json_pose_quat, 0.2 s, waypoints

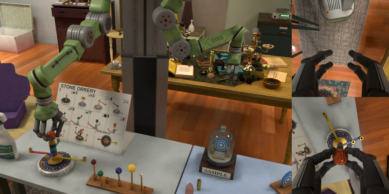R 577 -331 158, 1 0 -100, 86 -50 1, 19, tips 20 -17 144, 18 18 144, -18 16 144, -18 -17 144. L 20 480 194, 0 0 -100, -98 18 0, 40, tips 18 28 147, 18 -28 147, -18 -28 147, -18 28 146. Base. Camera 1533 123 847, -88 -6 -46, -7 100 0
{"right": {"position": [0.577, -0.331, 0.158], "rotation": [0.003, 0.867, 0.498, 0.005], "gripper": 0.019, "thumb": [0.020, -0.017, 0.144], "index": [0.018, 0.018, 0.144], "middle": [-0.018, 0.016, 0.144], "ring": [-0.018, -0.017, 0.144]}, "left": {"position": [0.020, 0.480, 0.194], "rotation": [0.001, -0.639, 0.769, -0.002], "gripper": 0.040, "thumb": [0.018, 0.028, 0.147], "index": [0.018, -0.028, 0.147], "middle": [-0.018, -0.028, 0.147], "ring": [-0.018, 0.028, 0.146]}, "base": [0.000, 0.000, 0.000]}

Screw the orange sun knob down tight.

{"right": {"position": [0.576, -0.329, 0.147], "rotation": [0.000, 0.889, 0.457, 0.002], "gripper": 0.005, "thumb": [0.018, 0.008, 0.131], "index": [0.018, -0.022, 0.120], "middle": [-0.018, -0.021, 0.120], "ring": [-0.018, 0.022, 0.120]}, "left": {"position": [0.022, 0.480, 0.194], "rotation": [-0.001, -0.637, 0.771, -0.002], "index": [0.018, -0.028, 0.146], "middle": [-0.018, -0.028, 0.146]}}
